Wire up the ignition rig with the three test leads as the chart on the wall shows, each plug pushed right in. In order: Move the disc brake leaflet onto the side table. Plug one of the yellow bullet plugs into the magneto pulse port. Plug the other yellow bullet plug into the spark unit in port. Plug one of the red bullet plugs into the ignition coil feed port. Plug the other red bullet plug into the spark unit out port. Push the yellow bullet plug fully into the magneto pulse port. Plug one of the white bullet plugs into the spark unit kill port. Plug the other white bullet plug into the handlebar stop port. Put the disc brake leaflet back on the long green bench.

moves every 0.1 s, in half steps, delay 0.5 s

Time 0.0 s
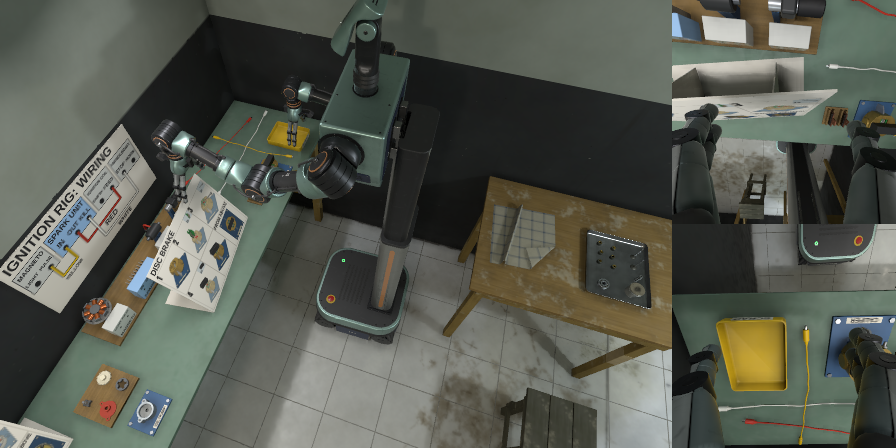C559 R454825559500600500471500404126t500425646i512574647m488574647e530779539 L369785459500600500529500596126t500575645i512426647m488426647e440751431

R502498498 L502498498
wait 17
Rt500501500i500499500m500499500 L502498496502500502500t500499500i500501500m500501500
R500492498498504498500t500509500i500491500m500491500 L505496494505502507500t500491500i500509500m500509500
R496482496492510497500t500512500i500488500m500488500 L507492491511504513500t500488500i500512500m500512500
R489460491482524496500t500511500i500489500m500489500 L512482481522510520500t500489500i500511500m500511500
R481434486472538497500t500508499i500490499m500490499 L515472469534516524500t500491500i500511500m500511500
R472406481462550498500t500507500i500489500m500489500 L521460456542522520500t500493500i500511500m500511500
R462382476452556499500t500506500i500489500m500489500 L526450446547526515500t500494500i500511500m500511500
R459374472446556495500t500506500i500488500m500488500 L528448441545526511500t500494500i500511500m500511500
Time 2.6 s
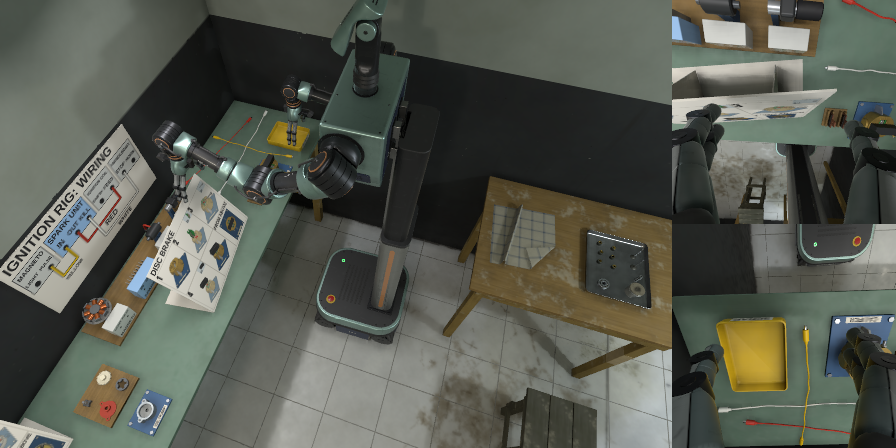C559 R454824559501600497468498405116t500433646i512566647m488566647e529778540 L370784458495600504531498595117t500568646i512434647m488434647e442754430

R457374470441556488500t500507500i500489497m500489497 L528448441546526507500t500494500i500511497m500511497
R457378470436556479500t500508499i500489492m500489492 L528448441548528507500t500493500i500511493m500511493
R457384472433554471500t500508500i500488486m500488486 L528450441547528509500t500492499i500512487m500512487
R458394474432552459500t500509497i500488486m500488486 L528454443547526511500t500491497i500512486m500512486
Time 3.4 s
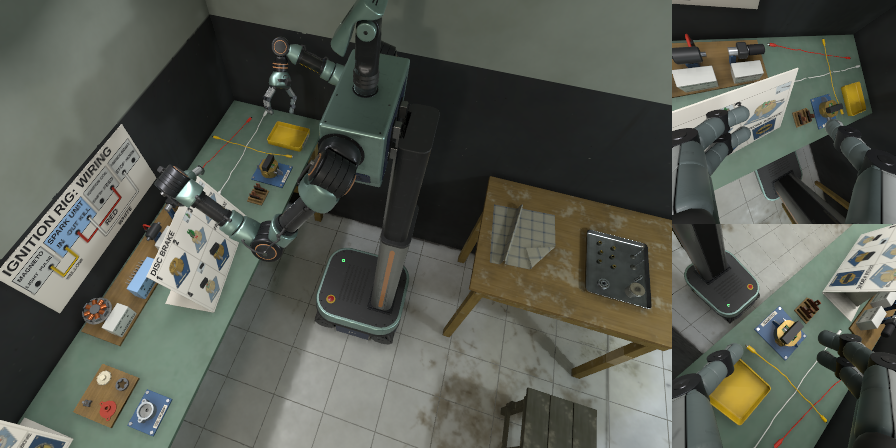C559 R438781548491576436412464469070t500451645i512538640m488538640e516763564 L379766440487577563563457565071t500550646i512462640m488462640e449764379

R474456477443556448500t500509494i500495500m500495500 L518482460545522517500t500491493i500505500m500505500
R478464480446558456500t500507497 L518484462545520517500t500493497
R482472480453556465500t500505499 L516488465543518514500t500494499i500503500m500503500
R487482485466544475500t500505500 L513492475535516512500t500495500
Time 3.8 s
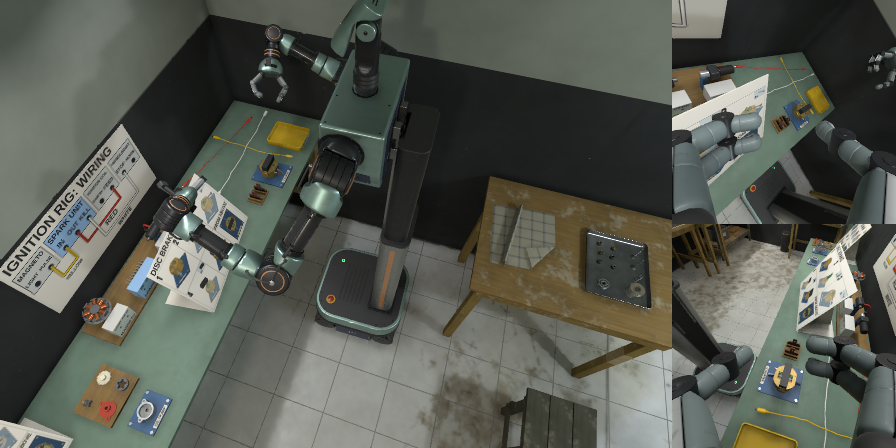C559 R430763542488546412401497512044t500463636i512524631m488524631e508760565 L384758431493553585576447539045t500537637i512475631m488475631e458755354

R493490491478528484500t500504500 L510496485523512508500i500501500m500501500
R496496496487516493500t500506499i500497499m500497499 L505498494514506505500t500495499i500502499m500502499
Rt500504500i500499500m500499500 L502498498t500496500i500501500m500501500
R502500500t500503499i500497499m500497499 Lt500497499i500503499m500503499
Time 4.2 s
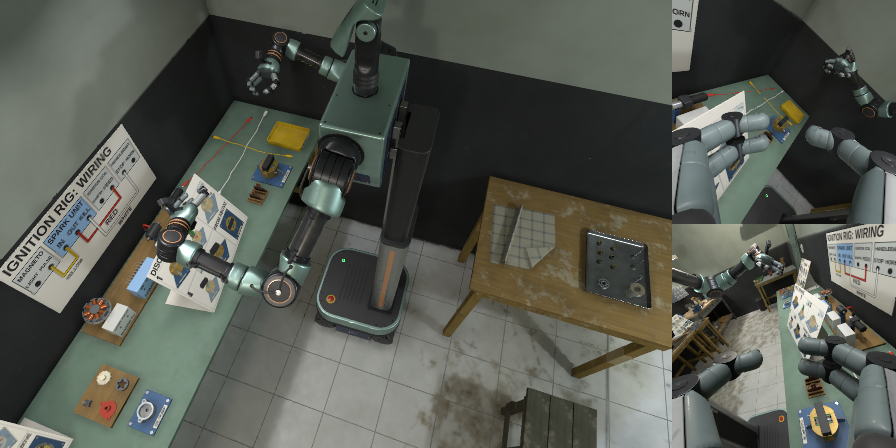C559 R424755538462519410418538543030t500473629i512520631m488520631e520763566 L387755424501524597585449511031t500527629i512480631m488480631e463751346

Rt500500501i500501501m500501501 Lt500499500i500499500m500499500
hold
hold
R504498498i500501500m500501500
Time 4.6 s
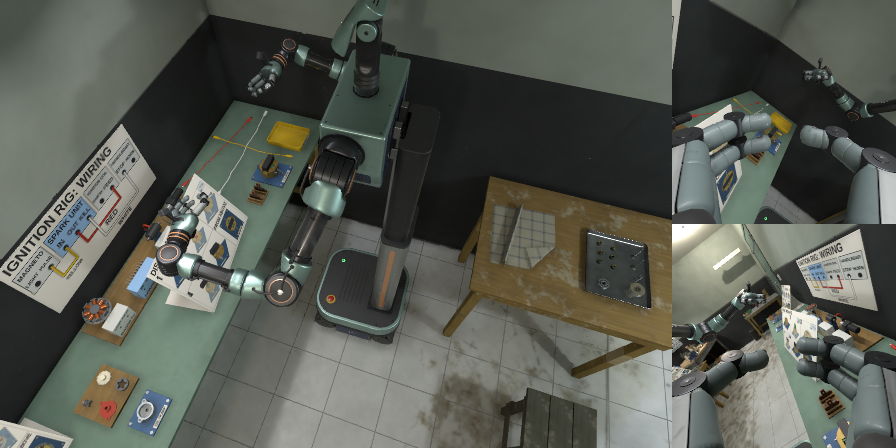C559 R423754537451513414428549549022t500479629i512518630m488518630e527763566 L388754422506512599588452501024t500522629i512481630m488481630e463753348

R506496499 L506498501
hold
R504498500
hold
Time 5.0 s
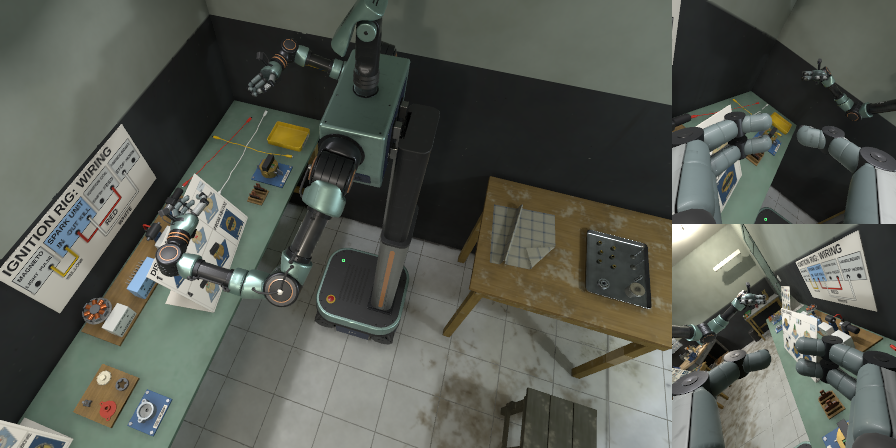C559 R423754537451513414428549549023t500479630i512519631m488519631e527763566 L388754422506513599588452501023t500521629i512480630m488480630e463753348

hold
B500502500
B501509503
B503522506
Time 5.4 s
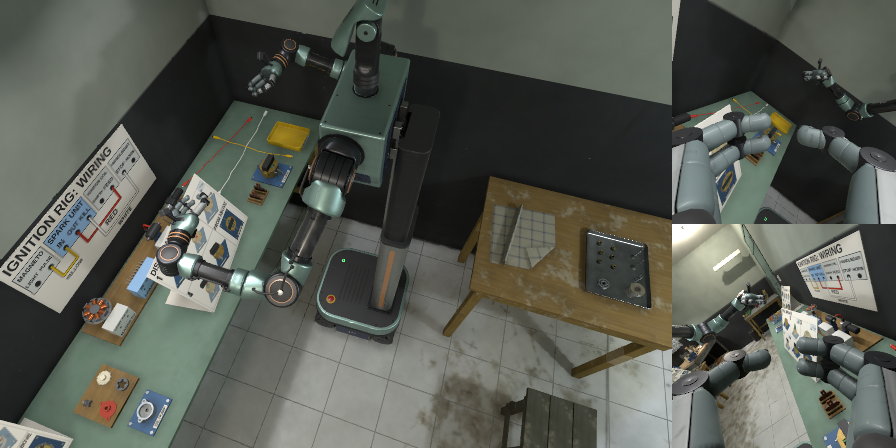C559 R423754537451513414428549549023t500479630i512519631m488519631e527763567 L389754422506513599588452501023t500521629i512480630m488480630e463753347

B504537510
B505549513
B506558516
B507563517
B507562517
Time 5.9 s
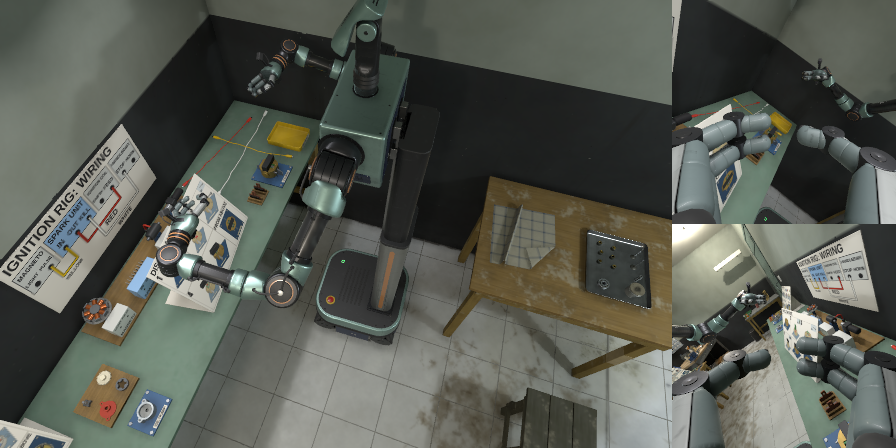C559 R422754534452512413427549548023t500479630i512519631m488519631e524763563 L388753419505513599588452502023t500521629i512480630m488480630e462753343

B507560517
B506552515
B505542512
L507494509498500500500 B503530508
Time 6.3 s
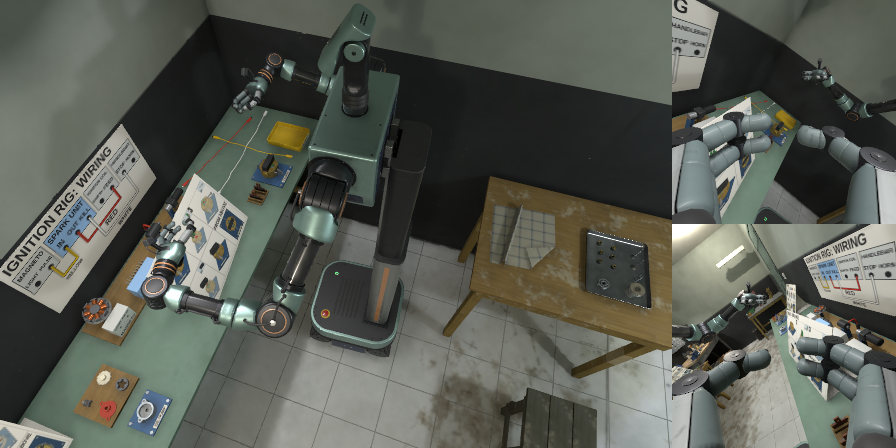C559 R406754501456513411425548545023t500479630i512519631m488519631e511764541 L379754385500512599587452506023t500521629i512480630m488480630e458753320

B501516504
hold
hold
hold
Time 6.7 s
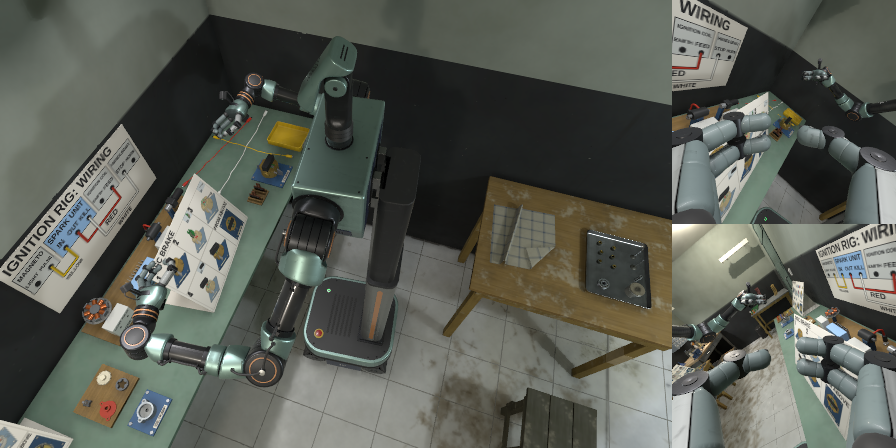C559 R396754477459513410423549542023t500479630i512519631m488519631e498763520 L373754360496512599587452509023t500521629i512480630m488480630e455753296

hold
hold
hold
hold
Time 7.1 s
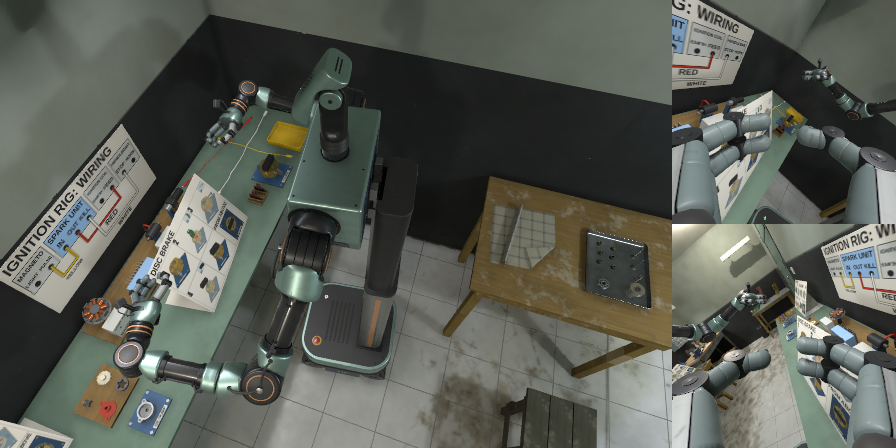C559 R396754476460513409423549541023t500479630i512519631m488519631e497763516 L374754358496513599587452510023t500521629i512480630m488480630e455753291

L504498500
hold
hold
hold
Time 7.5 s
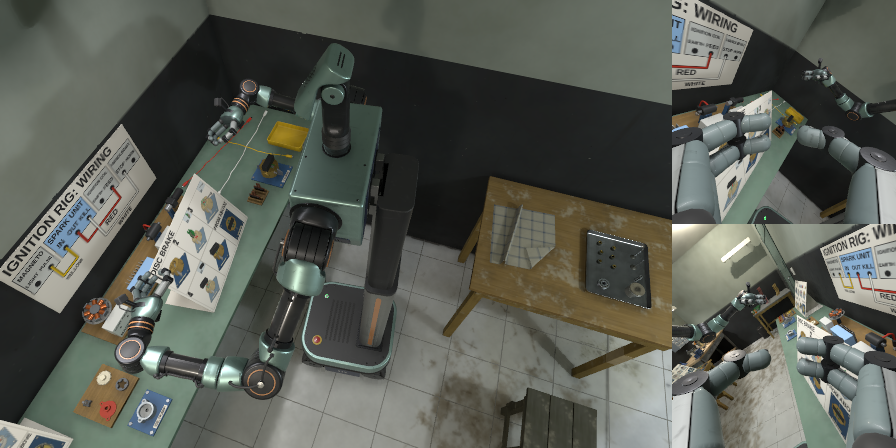C559 R396754476460513409423549541023t500479630i512519631m488519631e496763516 L373754358496513599587451510023t500521629i512480630m488480630e455753291

R502506498e496510498 L502506498e498510502
R502518498e496522498 L502520498e498522502
R502532498e496536498 L502532498e498536502
R502542500e498544498 L502542500e498544504
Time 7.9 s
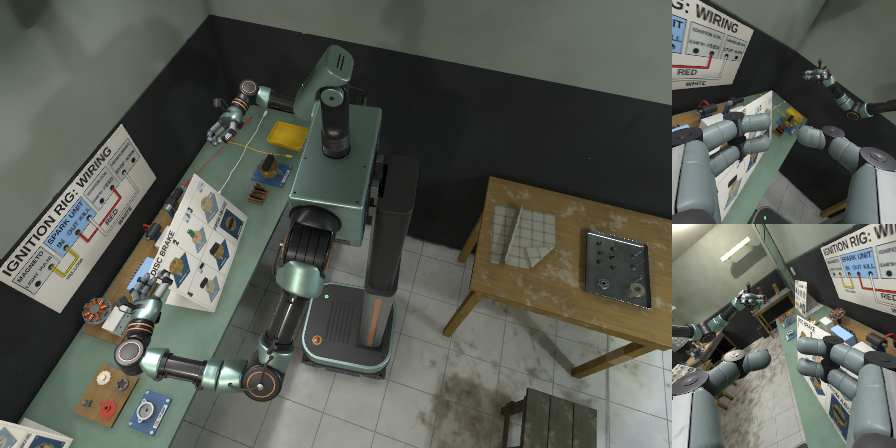C559 R396754476460513409423549541023t500479630i512519631m488519631e496763516 L373754358496513599587451510023t500521629i512480630m488480630e455753291

R502554500e499550494 L504552500e499552506
R504552502e498548496 L504552502e499550506
R504544500e498544498 L502546500e498548504
R504540500e498544500 L502540500e498544504
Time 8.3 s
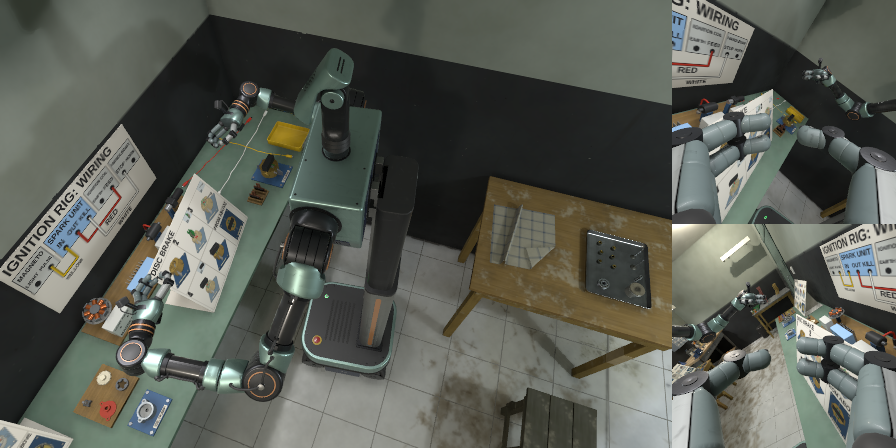C559 R396759475460513409423549541023t500479630i512519631m488519631e496767516 L373759358496513599587451510023t500521629i512480630m488480630e455756291

R502540500e496544498 L502540498e498544502
R502540500e496544498 L504540500e498544502
R502542500e496544498 L504542500e498546502
R502542500e498544498 L502542500e498544502
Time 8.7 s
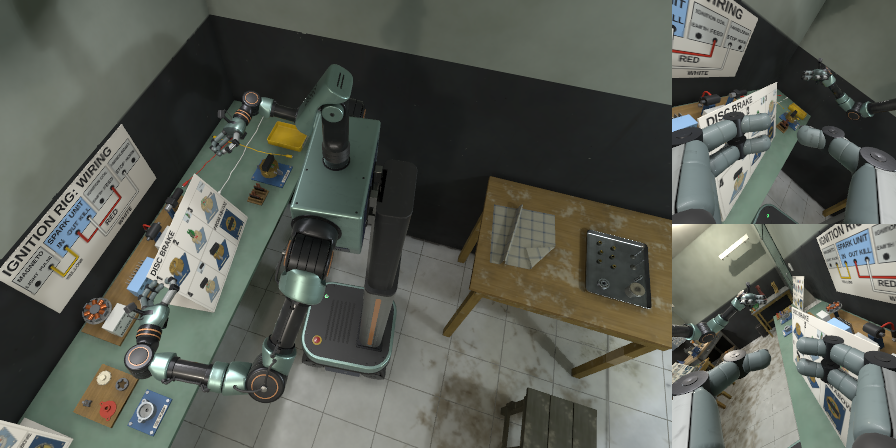C559 R396769476460513409423549541023t500479630i512519631m488519631e497777515 L373769358496513599587451510023t500521629i512480630m488480630e455767292

R502540500e498542500 L502538500e498544502
R504540500e498544500 L502540500e498544502
R504540500e498544500 L502540500e498544502
R502538500e496542500 L502538500e498544502
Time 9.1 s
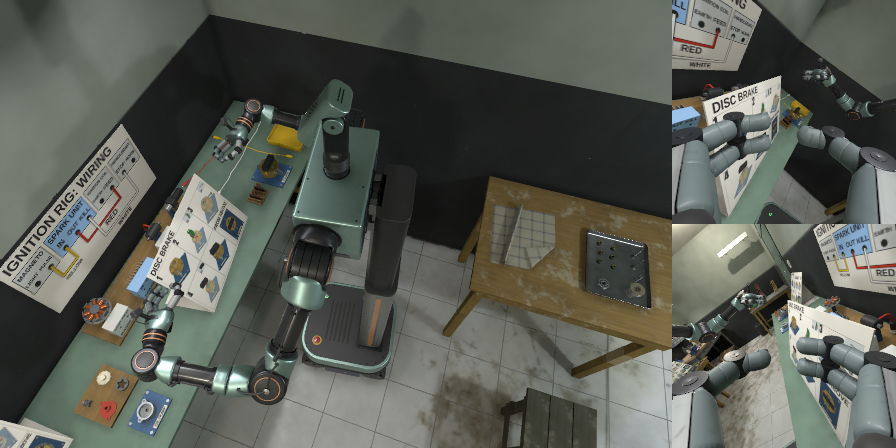C559 R396779476460513409423549541023t500479630i512519631m488519631e496786515 L373779358496513599587451510023t500521629i512480630m488480630e455776292

R502530500e496542502 L504530500e498540498
R502516500e496528504 L504516500e498526498
hold
hold
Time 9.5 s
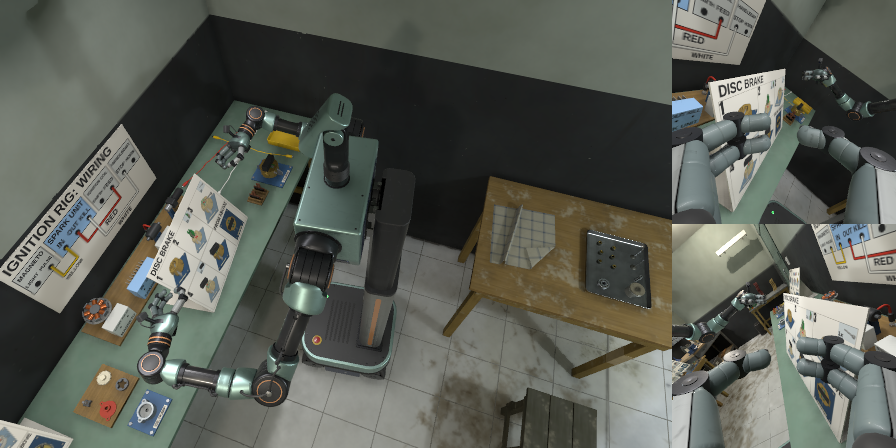C559 R396787476460513409423549541023t500479630i512519631m488519631e497795515 L373787358496513599587451510023t500521629i512480630m488480630e455784292

hold
L502500498
hold
R498508502 L498506500
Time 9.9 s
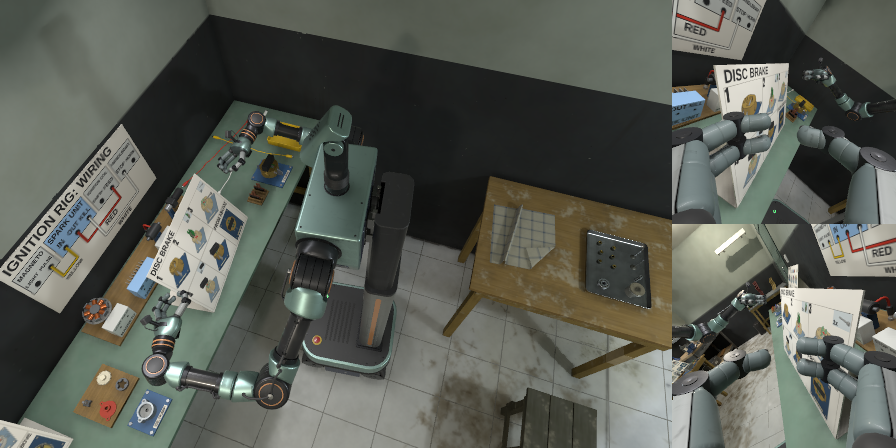C559 R396791476460513409423549541023t500479630i512519631m488519631e496801516 L373791358496513599587451510023t500521629i512480630m488480630e455790291

R491524505 L492522503
R479548512 L478548504
R464576518 L463576504
R454598519 L457596510
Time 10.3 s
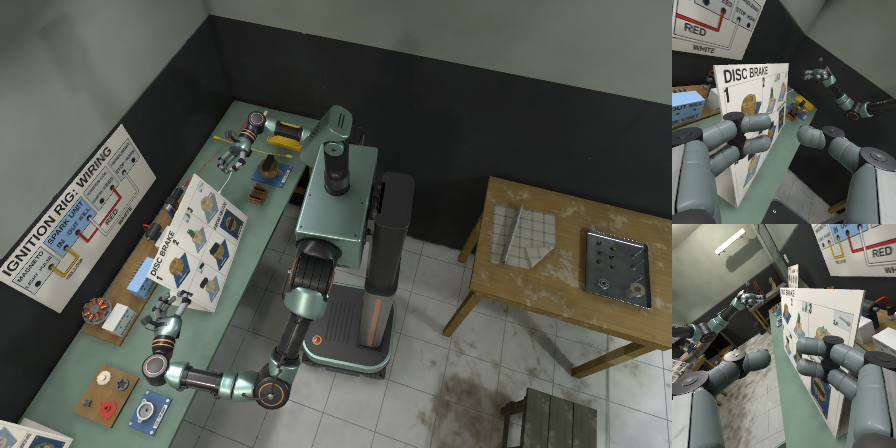C559 R396791476460513409423549541023t500479630i512519631m488519631e496801516 L373791358496513599587451510023t500521629i512480630m488480630e455790291

R455604512 L460604516
R467592493 L473592527
R479570468 L494568542
R489542453502500500500 L507540551
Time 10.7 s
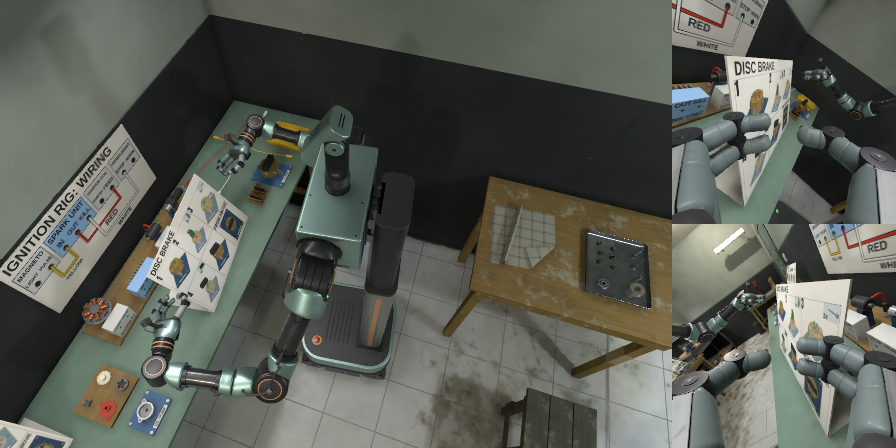C559 R390803478460513409423549541023t500479630i512519631m488519631e491804511 L368803358496513599587451510023t500521629i512480630m488480630e451795299

R493518447 L513518554498498500500
R495504453 L511502547
R494498463 L508498537
R496498478 L506498523
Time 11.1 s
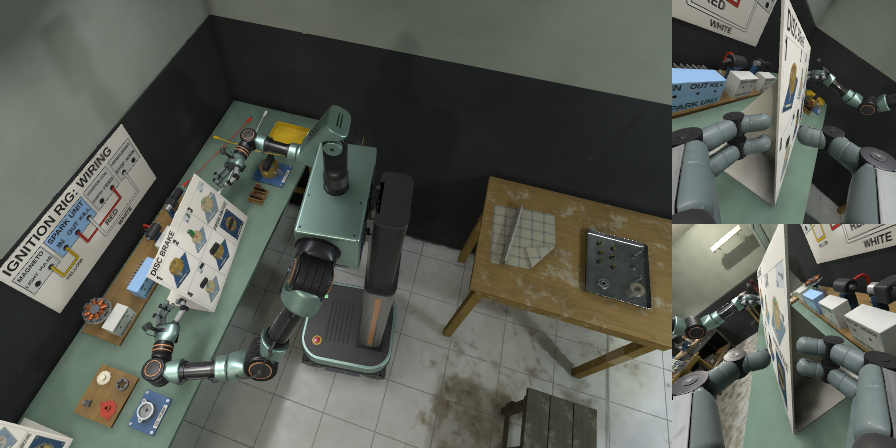C559 R383820477460512409423549541023t500479630i512519631m488519631e482807502 L362820364496512599587451509024t500521629i512480630m488480630e444801313

hold
R502498498
hold
hold
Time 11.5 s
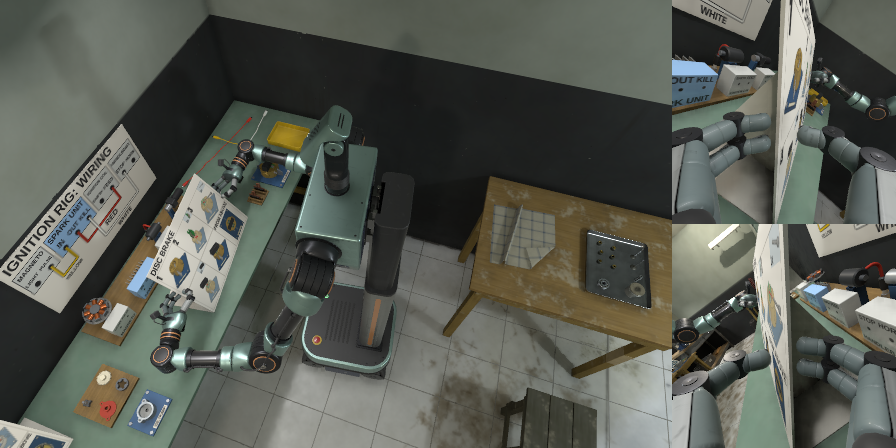C559 R382822467460513409423548541023t500479630i512519631m488519631e480809495 L364822374496513599587451510024t500521629i512480630m488480630e446805317

hold
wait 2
R500498500 L500498500
hold
L502498500
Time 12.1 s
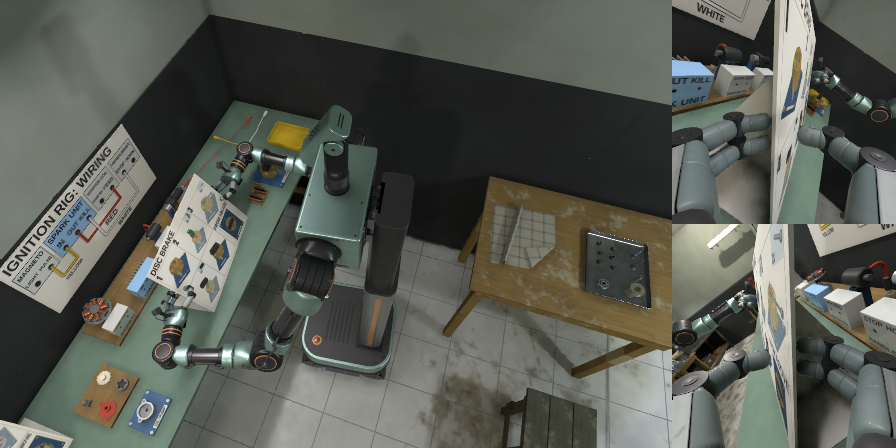C559 R381822466460513409423549541023t500479630i512519631m488519631e480810495 L364822375496513599587451510024t500521629i512480630m488480630e446805318

hold
Rt500504500i500496500m500496500 Lt500497500i500503500m500503500
Rt500506500i500495500m500495500 Lt500495500i500504500m500504500
Ri500495500m500495500 Li500504500m500504500
Rt500504500i500495500m500495500 Lt500497500i500504500m500504500
Rt500503500i500495500m500495500 Lt500497500i500504500m500504500
Rt500503500i500495500m500495500 Li500504500m500504500
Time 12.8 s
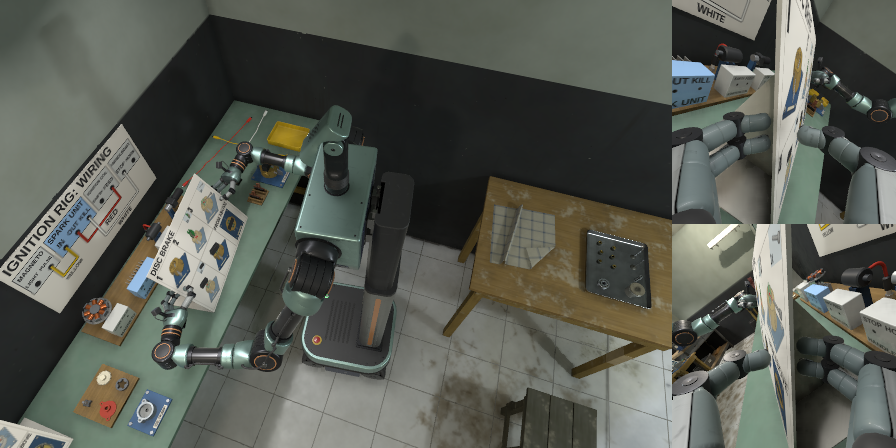C559 R381822466460513409423549541022t500480630i512519631m488519631e480810494 L364822375496513599587451510023t500520629i512481630m488481630e446805318

Rt500503500i500495500m500495500 Lt500497500i500504500m500504500
Rt500504500i500495500m500495500 Lt500497500i500505500m500505500
Rt500504500i500495500m500495500 Lt500497500i500505500m500505500
Rt500504500i500495500m500495500 Lt500496500i500505500m500505500
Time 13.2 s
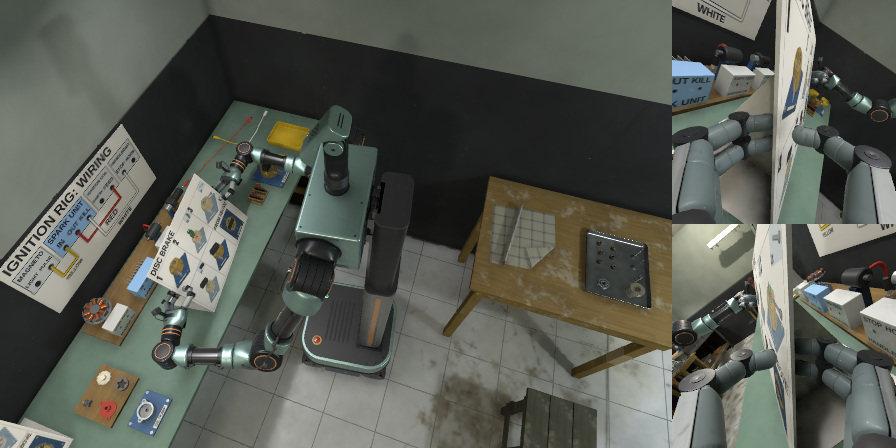C559 R381822466460513409423549541009t500486630i512512631m488512631e480810494 L364822375496513599587451510012t500515629i512486630m488486630e446805318

Rt500501499i500498499m500498499 Lt500496500i500505500m500505500
Rt500505495i500495496m500495496 Lt500496500i500505500m500505500
Rt500510492i500492494m500492494 Lt500499499i500501499m500501499
Rt500511492i500491494m500491494 Lt500495495i500504496m500504496
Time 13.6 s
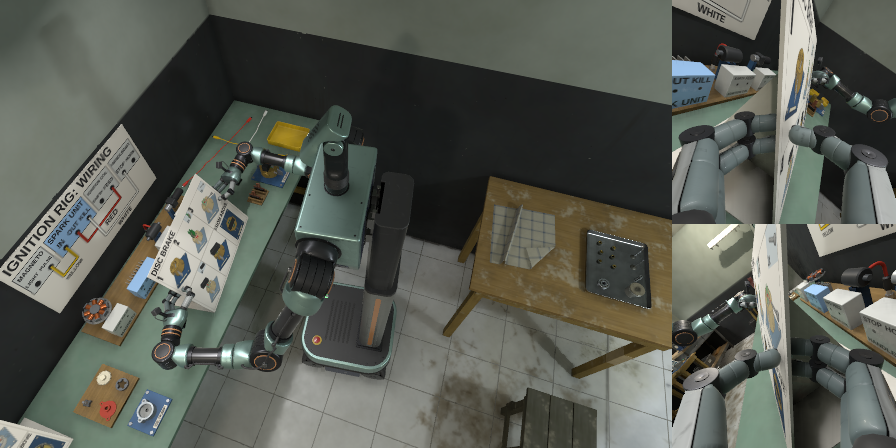C559 R381822466460513409423549541002t500489630i512508631m488508631e480810494 L364822375496513599587451510005t500512629i512490630m488490630e446805318

Rt500512493 Lt500491492i500507494m500507494
Ri500491495m500491495 Lt500490492i500508494m500508494
R504498500 Lt500489493i500509495m500509495
Rt500511492
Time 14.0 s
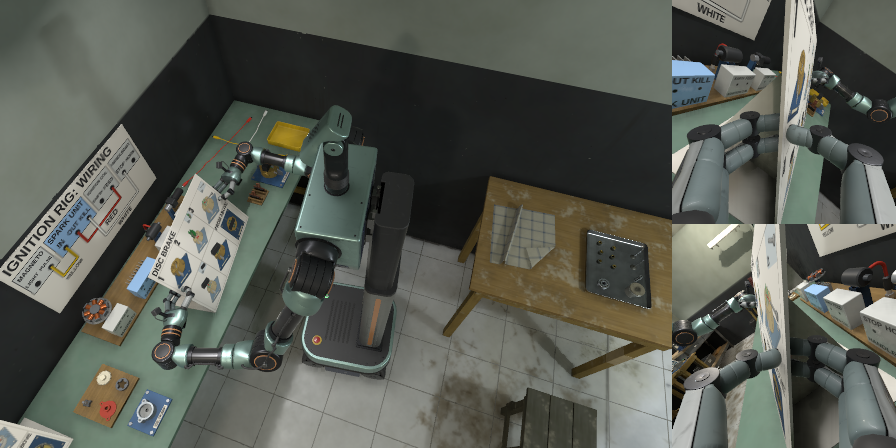C559 R381822466460513409423549541000t500490630i512507631m488507631e480810494 L364822375496513599587451510001t500511631i512493632m488493632e446805318

L504498498
hold
R504496500 L504498500
hold
R502496500500500500500 L504496500
R504492498 L506492501
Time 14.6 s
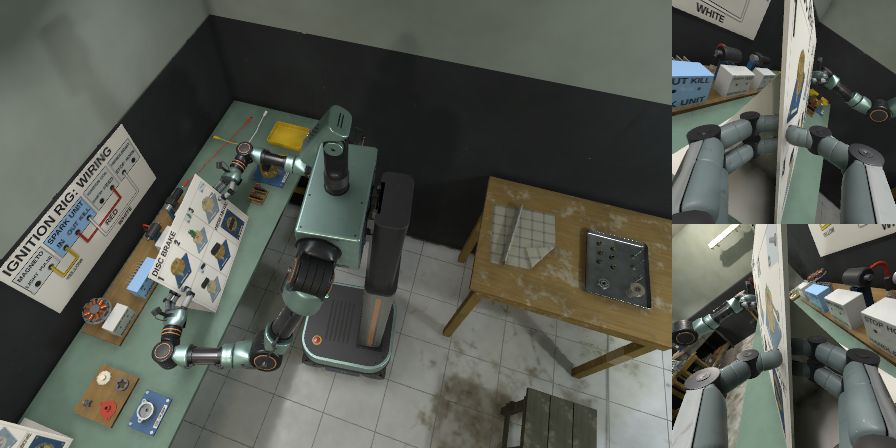C559 R381822466460513409423549541000t500490630i512507631m488507631e480810494 L364822375496513599587451510000t500510629i512493630m488493630e446805318

R504486498 L506486501
R510472499 L510472499
R514456497 L514456499
R525434494 L524434496
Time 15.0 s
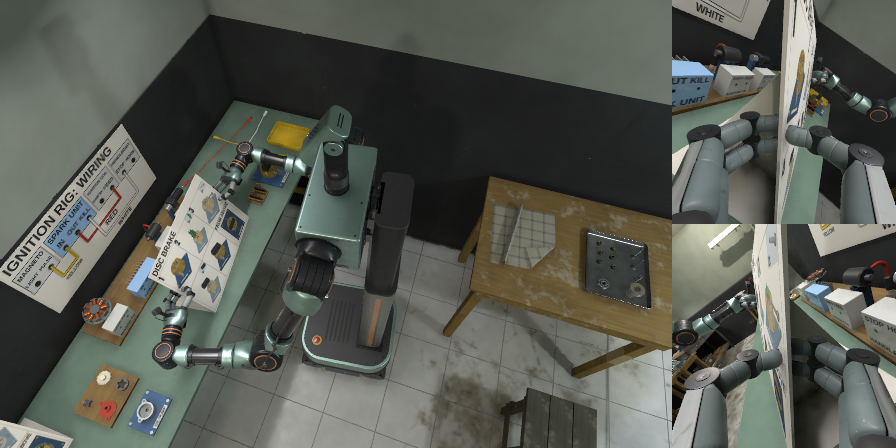C559 R381822466461513409422549540000t500490630i512507631m488507631e480810494 L365822375496513599587451510000t500510629i512493630m488493630e446805318

R535418493 L535418493
R545406492500500500500 L543406490
R547404493 L547404491
R539420494 L539420494
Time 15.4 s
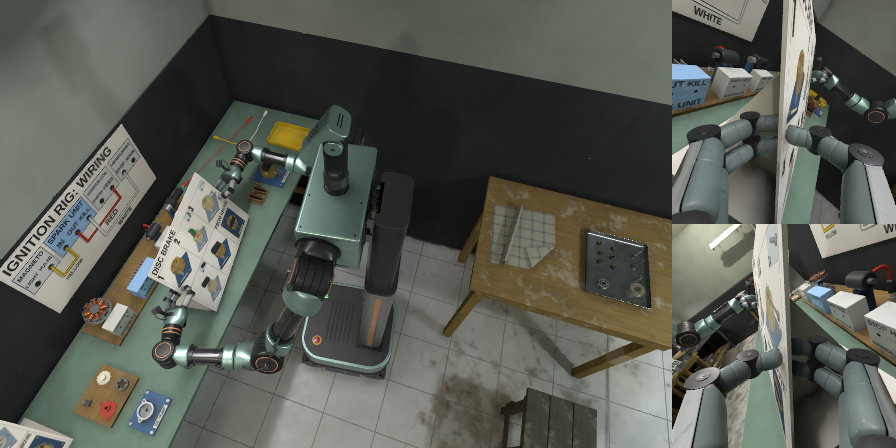C559 R383817465461513409423549540000t500490630i512507631m488507631e482810496 L366817375496513599587451510000t500510629i512493630m488493630e448805315

R526446497 L526446497
R512474497 L512472499502500500500
R504490498
hold
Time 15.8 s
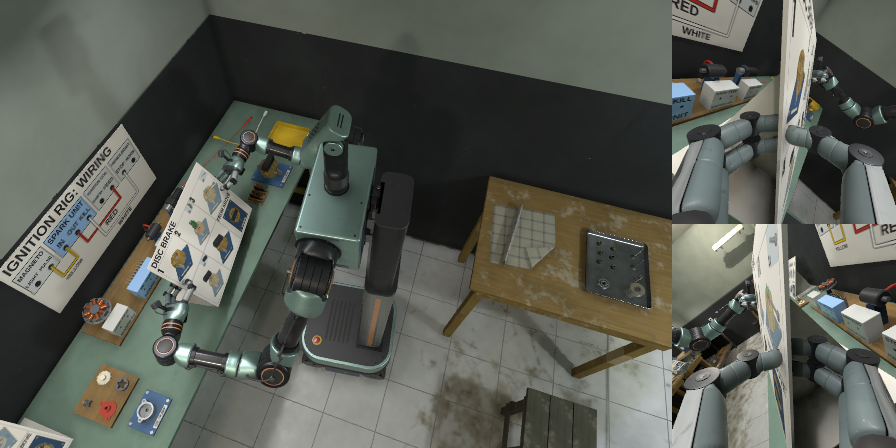C559 R392797464461513409423549541000t500490630i512507631m488507631e490809502 L375797373496513599587451510000t500510629i512493630m488493630e455800303

hold
hold
B498501496
R502498500 L504498500 B494504487
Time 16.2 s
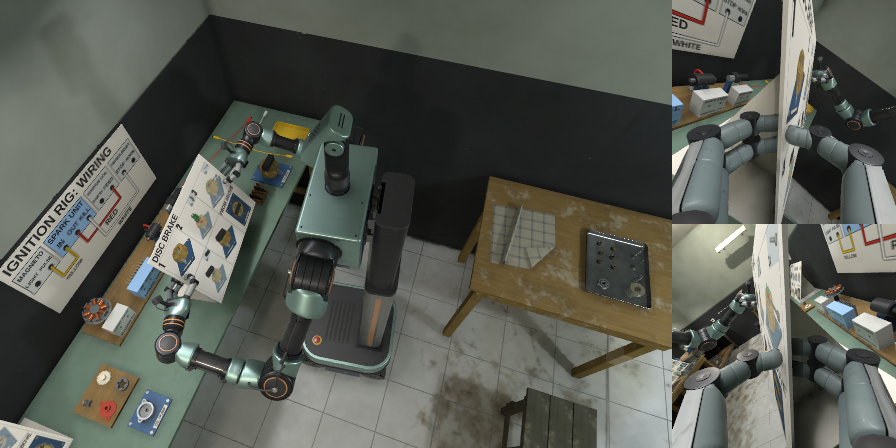C559 R394792463461513409423549540000t500490629i512507631m488507631e492807506 L377792373496513599587451510000t500510629i512493630m488493630e456797298

B489507475
B484510464
B479513455
B475516446
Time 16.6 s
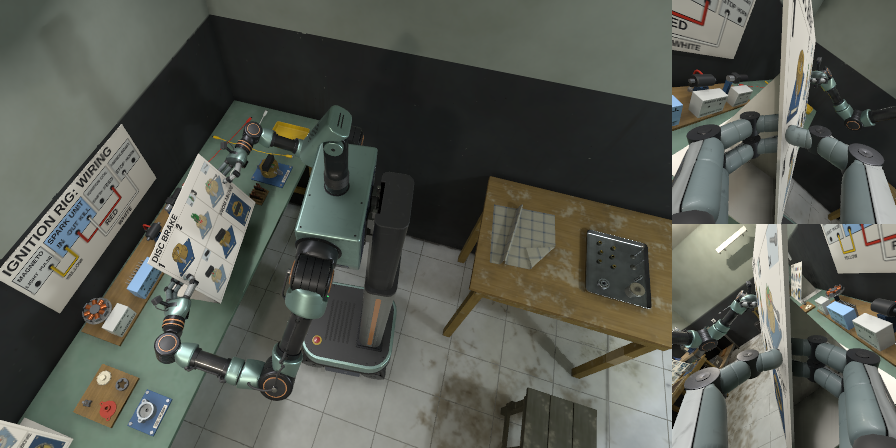C559 R394792463461513409423549540000t500490629i512507631m488507631e493807506 L377792373496513599587451509000t500510629i512493630m488493630e456797298

B472518438
B470520432
B468522426
B465524419
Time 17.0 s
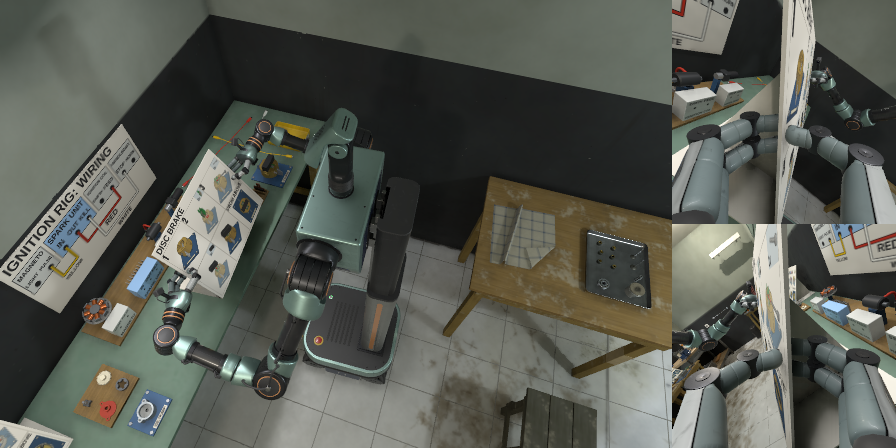C559 R408792471450513414428549549000t500490630i512507631m488507631e508807502 L381792383508513599587451499000t500510629i512493630m488493630e452797298

B464525417
B463525416
Rt500511493i500490494m500490494 B465524419
B464524418
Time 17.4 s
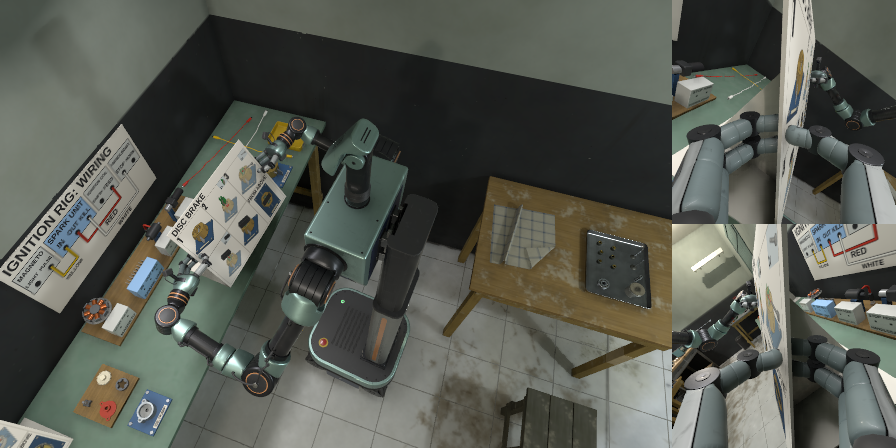C559 R434792479434513426439549563000t500490629i512507631m488507631e538807490 L390792398528513595585451482000t500510629i512493630m488493630e443797301

B465524421
B468522426
B471520433
B474518439
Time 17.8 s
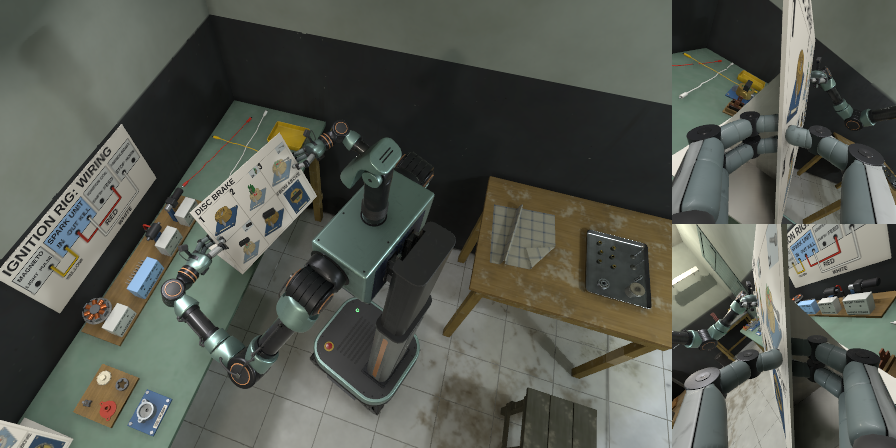C559 R463792481420513441454549574000t500490630i512507631m488507631e570807468 L403792411547513587580451464000t500510629i512493630m488493630e433797306

B477515450
B482511459
B486508468
B491506479
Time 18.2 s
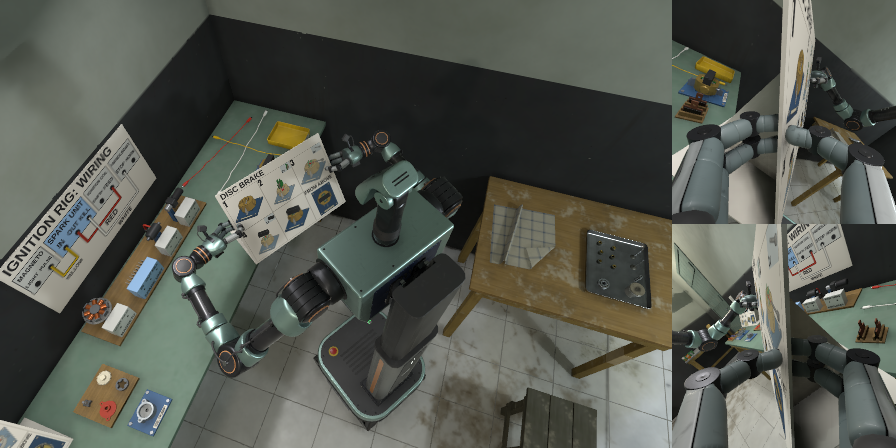C559 R495792476408513462473549583000t500490630i512507631m488507631e593807441 L420792423567513574569451446000t500510629i512493630m488493630e425797314

B495503490
B497498494
B494491490
B488483481
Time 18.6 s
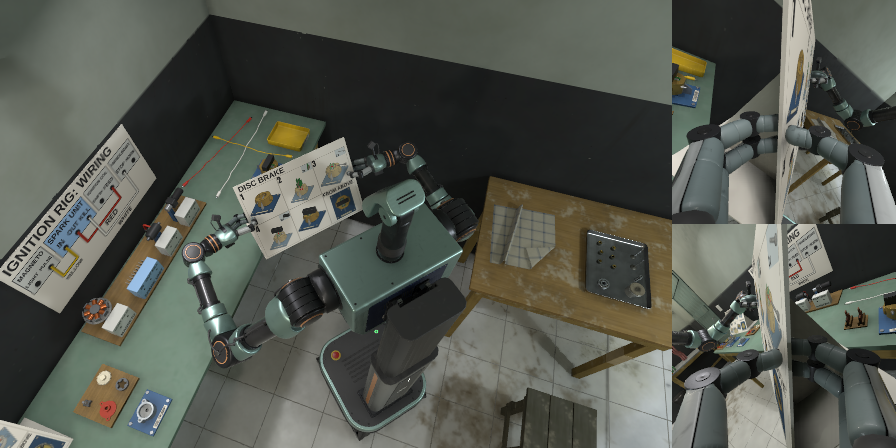C559 R508792472405513472481549585000t500490630i512507631m488507631e604807424 L428792427574512566563451439000t500510629i512493630m488493630e421797319

R512498497500502500500 B483476472
B477469463
B472463454
B467457447
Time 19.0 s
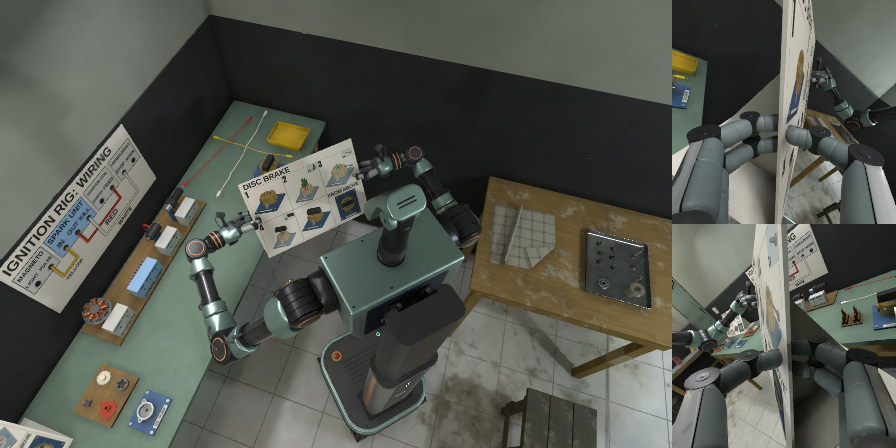C559 R513792472404513475484549586000t500490630i512507631m488507631e608807420 L431793429576512564561451438000t500510629i512493630m488493630e422797320

B464454442
B460450437
B458447434
B457445431
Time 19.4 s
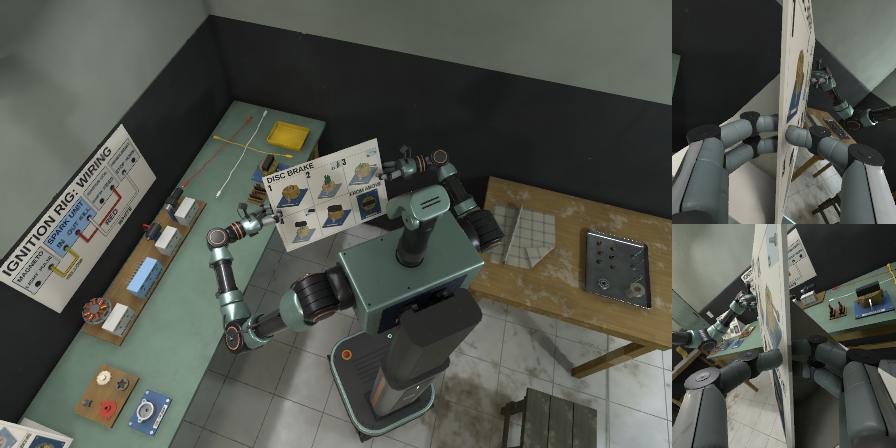C559 R548792470402513487495549587000t500490630i512507631m488507631e632807409 L461792438583512554553451430000t500510629i512493630m488493630e435797329

B456444429
B455443428
B455444430
B456445430
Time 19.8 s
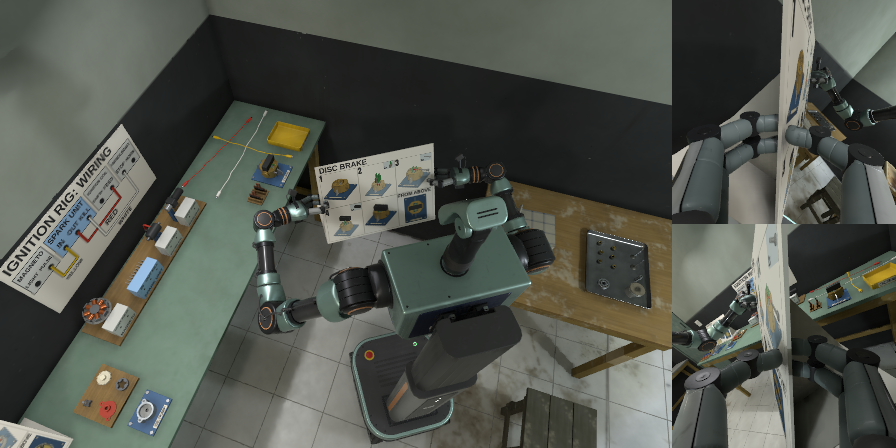C559 R591792462401513503509549587000t500490630i512507631m488507631e668807385 L501792444591512540541451423000t500510629i512493630m488493630e460797342

B459448434
B462451438
B465455445
B470461452
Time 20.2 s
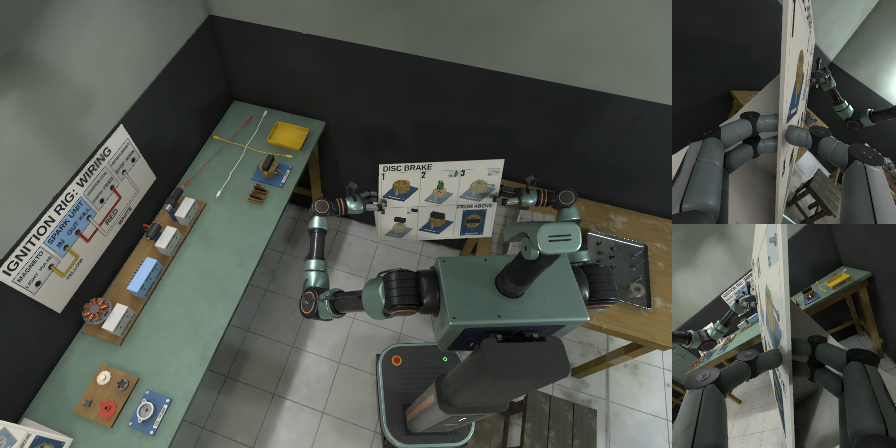C559 R644792441404513523527549583000t500490630i512507631m488507631e703807351 L552792442597513521524451416000t500510629i512493630m488493630e491797351

R494496499 B475467459
B481474467
B486480476
B492488485
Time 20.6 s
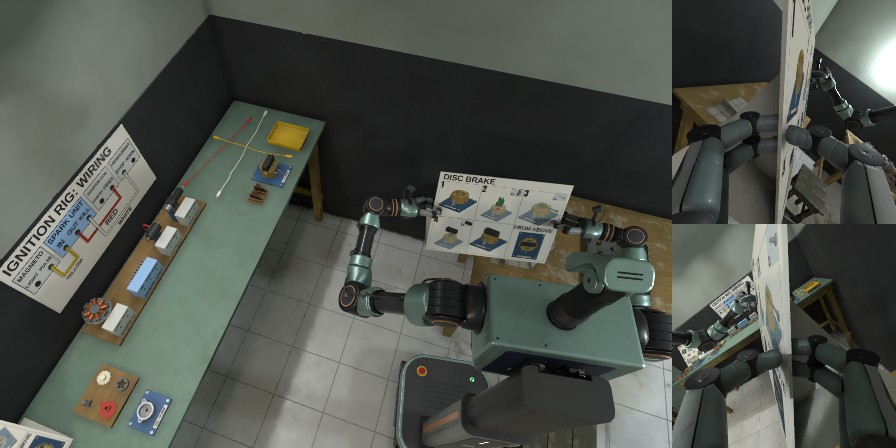C559 R686792414409513540541549577000t500490630i512507631m488507631e727807315 L596792432599513503509451413000t500510629i512493630m488493630e519797353

hold
hold
hold
hold
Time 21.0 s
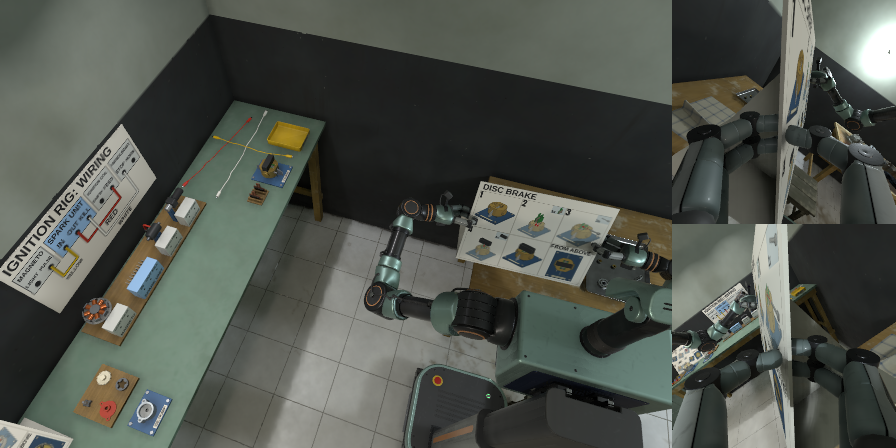C559 R708792395414513550549549572000t500490630i512507631m488507631e738807294 L620792422599513493500451413000t500510629i512493630m488493630e535797352

hold
hold
hold
hold
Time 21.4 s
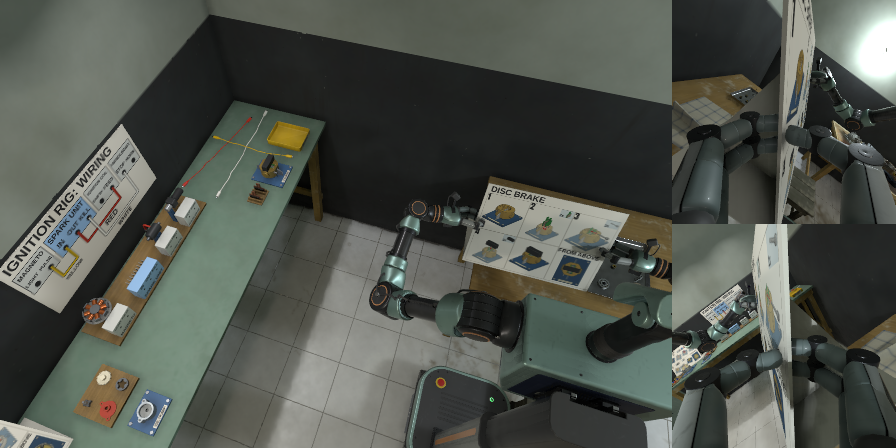C559 R708792395414513550549549572000t500490630i512507631m488507631e739807292 L620792423599512492499451413000t500510629i512493630m488493630e536797353

hold
hold
R500500496 L500500496
R503512490 L503512490
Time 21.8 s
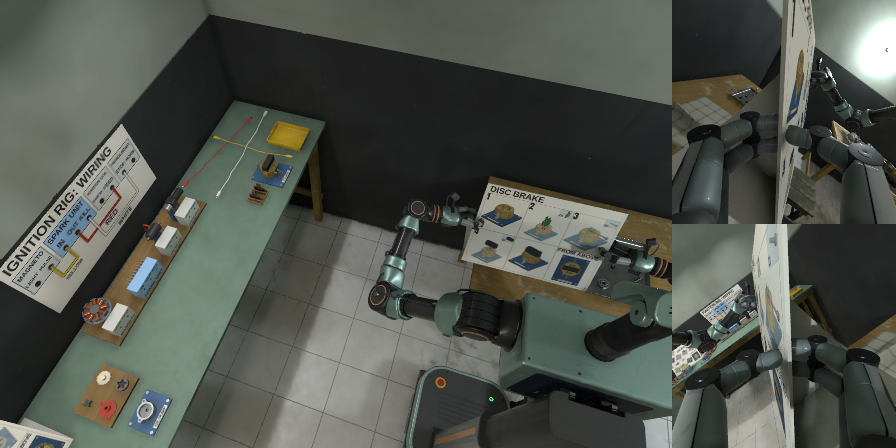C559 R708792395414513550549549572000t500490630i512507631m488507631e739807292 L620792422599513492499451413000t500510629i512493630m488493630e536797352

R508530485 L508530485
R513558473500502500500 L514558477
R516582463500504500500 L521580472500502500500
R520598458 L524596464
